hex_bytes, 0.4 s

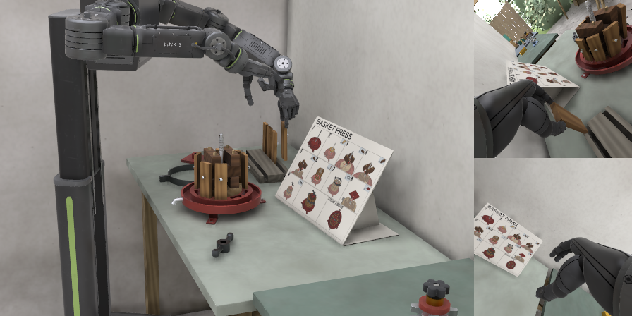R 70 397 1736, 22 96 16, 92 -26 29, 59, tips 12 4 105, 20 75 105, 6 75 106, -9 34 55, -18 33 50. L 169 636 2372, 1 100 1, -20 -1 98, 21, tips 13 -16 104, 12 -62 105, 6 -37 54, -8 -34 49, -18 -33 44. Base. Camera 847, 0 31 95, 100 -1 0

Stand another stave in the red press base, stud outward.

80080080080080080045680080080080080080080080080080080080080080080099341F64F7F880F99FEDC8008008008008008008007F37EA8017F47F77FE7F97F3800800800
